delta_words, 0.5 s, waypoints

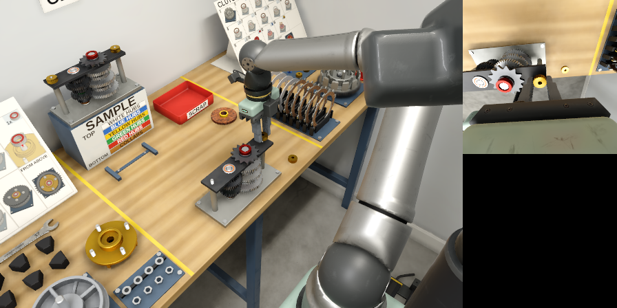R 60 674 767, 9 99 -8, 66 0 75, 26. Base. Camera 816, -2 70 72, 100 3 0

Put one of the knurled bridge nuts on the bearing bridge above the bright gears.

R left 1 down 7 tipaway 0 open 12 B500500500
